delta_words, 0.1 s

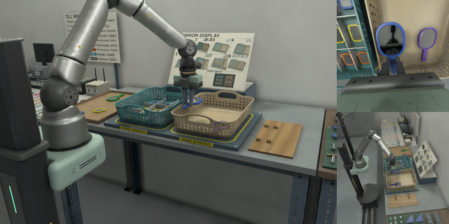R 70 378 1177, 0 100 0, 88 0 -48, 16. Base. Camera 479, -1 33 94, 100 4 0

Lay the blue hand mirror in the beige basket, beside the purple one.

R right 22 down 33 near 28 tipaway 0 close 5
